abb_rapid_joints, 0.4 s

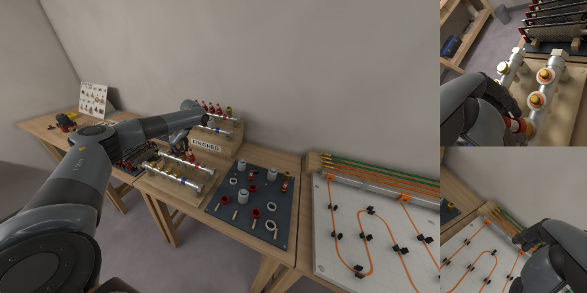R joints 75 138 -42 134 121 -68 27, 401 -365 403, -1 0 -100, 100 0 -1, 96, tips 17 -13 122, 29 106 123, 6 107 125, -18 107 121. L joints 71 66 -71 74 85 -109 162, 605 428 131, 15 -13 -98, 75 -63 20, 22, tips 17 -28 123, 25 -66 125, 6 -66 124, -13 -40 66. Torso joints 666. Base. Head 22 36. Camera 132 33 578, 75 30 -58, 37 -93 0
T_ROB_R: MoveAbsJ [74.6,138.3,-42.3,133.8,121.1,-68.1,26.8], vmax, fine, tool0;
T_ROB_R: g_MoveTo 96.0;
T_ROB_R: Set_thumb [16.9,-12.7,121.9];
T_ROB_R: Set_index [29.1,106.0,123.5];
T_ROB_R: Set_middle [5.6,107.0,124.6];
T_ROB_R: Set_ring [-18.0,106.8,121.1];
T_ROB_L: MoveAbsJ [71.4,65.6,-70.9,74.3,85.2,-109.0,162.3], vmax, fine, tool0;
T_ROB_L: g_MoveTo 21.9;
T_ROB_L: Set_thumb [17.0,-27.8,123.2];
T_ROB_L: Set_index [25.3,-66.3,124.5];
T_ROB_L: Set_middle [5.6,-66.2,124.2];
T_ROB_L: Set_ring [-13.1,-39.8,66.4];
Set_torso [666.4];
Set_base [0.0,0.0,0.0];
Set_head [22.0,35.6];

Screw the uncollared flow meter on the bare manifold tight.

T_ROB_R: MoveAbsJ [74.5,138.4,-42.6,134.1,120.9,-67.7,26.8], vmax, fine, tool0;
T_ROB_L: MoveAbsJ [71.4,66.1,-71.6,75.3,84.3,-108.1,158.6], vmax, fine, tool0;
T_ROB_L: g_MoveTo 18.6;
T_ROB_L: Set_thumb [16.9,-29.0,123.1];
T_ROB_L: Set_index [25.2,-63.2,124.6];
T_ROB_L: Set_middle [5.6,-60.9,124.2];
T_ROB_L: Set_ring [-13.3,-40.0,65.7];
Set_torso [668.8];
